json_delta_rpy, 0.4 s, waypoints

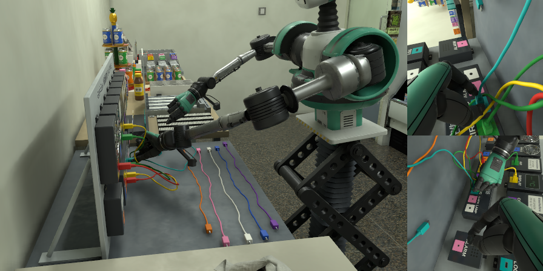R 523 -302 898, 76 -15 -63, 22 97 4, 0, tips 15 44 124, 17 53 126, 6 44 72, -10 40 63, -21 39 57. L 660 -88 836, 85 -7 -51, 5 100 -6, 2, tips 16 -35 124, 16 -59 126, 7 -45 63, -10 -43 56, -22 -42 51. Base. Camera 626 1168 1336, -15 -93 -32, -99 16 -1

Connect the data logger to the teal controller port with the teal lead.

{"right": {"position": {"x": 6.6, "y": -0.3, "z": -9.6}, "rotation": {"roll": -0.8, "pitch": 2.4, "yaw": 5.6}, "grip": 0.20, "thumb": {"thumb_x": 0.4, "thumb_y": -21.4, "thumb_z": 0.0}, "index": {"index_x": -1.4, "index_y": 18.2, "index_z": 0.0}, "middle": {"middle_x": 0.0, "middle_y": -0.1, "middle_z": 3.1}, "ring": {"ring_x": 0.0, "ring_y": 0.0, "ring_z": 1.6}, "little": {"little_x": 0.2, "little_y": 0.0, "little_z": 2.2}}, "left": {"position": {"x": -5.7, "y": -2.6, "z": -1.5}, "rotation": {"roll": 0.0, "pitch": 0.0, "yaw": 0.1}, "grip": 0.13, "thumb": {"thumb_x": -0.7, "thumb_y": 8.8, "thumb_z": 0.0}, "index": {"index_x": -0.8, "index_y": -7.9, "index_z": -0.2}, "middle": {"middle_x": 0.0, "middle_y": 1.1, "middle_z": 10.6}, "ring": {"ring_x": -0.2, "ring_y": 3.1, "ring_z": 9.1}, "little": {"little_x": 1.2, "little_y": 2.5, "little_z": 8.5}}, "base": {"forward": 0.1, "left": 0.0, "turn_left": 0.0}}
